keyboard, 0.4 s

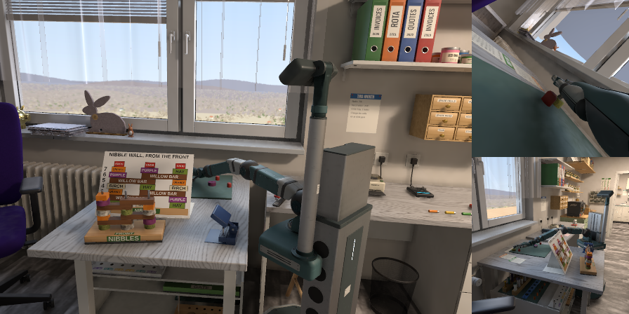R -281 598 1821, -35 84 42, -54 -55 64, 16, tips 56 104 74, 27 144 96, 4 125 121. Base. Camera 1341, 1 23 97, 100 -4 0

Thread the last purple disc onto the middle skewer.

> d15 r3 s12 k1 l1 x4 middle 0 -2 1
